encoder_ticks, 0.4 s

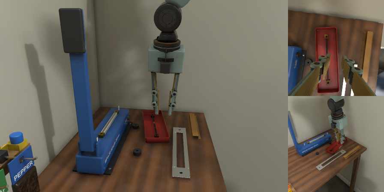R joints 23 45 108 -24 24 -92, 726 -347 83, 2 -18 -98, -100 -1 -2, 36. Torso joints 160. Camera 692 451 400, 13 -94 -32, -99 -14 1
2304,2563,3274,1781,2316,1006,36,160

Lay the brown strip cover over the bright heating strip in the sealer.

2321,2548,3388,1466,2257,1304,36,160
